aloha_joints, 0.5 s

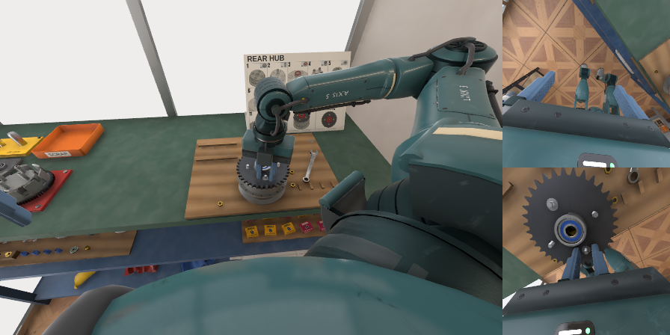R joints 111 74 -115 133 -89 82 -69, 326 -279 113, 0 0 -100, -79 -61 0, 22. L joints 106 48 -82 116 -71 103 -109, 378 177 261, 0 0 -100, 0 -100 0, 110. Torso joints 406. Base. Head -38 47. Camera 93 -49 484, 54 -42 -73, -61 -79 0
[1.845, 0.833, -1.423, 2.017, -1.246, 1.800, -1.904, 1.00, 1.936, 1.283, -2.010, 2.320, -1.555, 1.438, -1.210, 0.20, 0.406, 0.000, 0.000, 0.000, -0.662, 0.814]

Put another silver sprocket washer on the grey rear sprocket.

[1.845, 0.833, -1.423, 2.017, -1.246, 1.800, -1.904, 1.00, 1.970, 1.395, -1.949, 2.126, -1.506, 1.546, -1.250, 0.22, 0.406, 0.000, 0.000, 0.000, -0.659, 0.813]
